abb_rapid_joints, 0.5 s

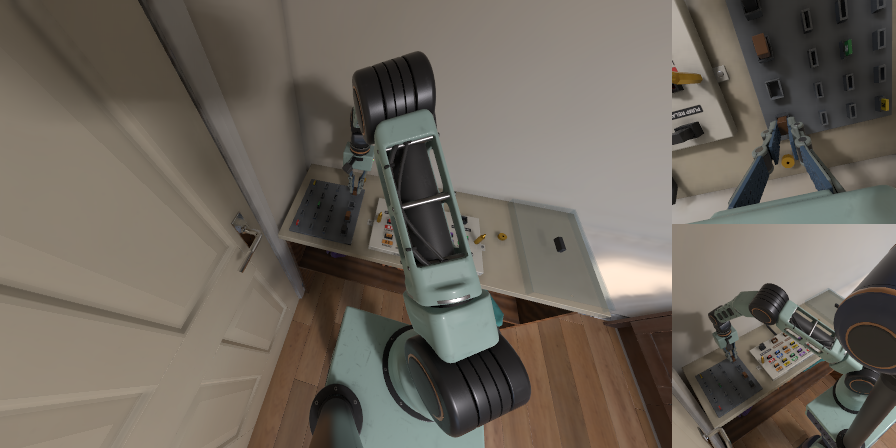R joints -35 54 -16 80 17 49 12, 564 248 52, 0 0 -100, -3 100 0, 14. Torso joints 439. Base. Camera -13 155 702, 52 15 -84, 28 -96 0
MoveAbsJ [-34.7,54.0,-15.7,79.7,16.9,48.5,12.0], vmax, fine, tool0;
g_MoveTo 14.1;
Set_torso [439.1];
Set_base [0.0,0.0,0.0];

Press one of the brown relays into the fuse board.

MoveAbsJ [-33.5,48.5,-15.2,81.7,14.6,51.5,7.1], vmax, fine, tool0;
g_MoveTo 0.3;
Set_base [-0.1,-0.1,0.0];
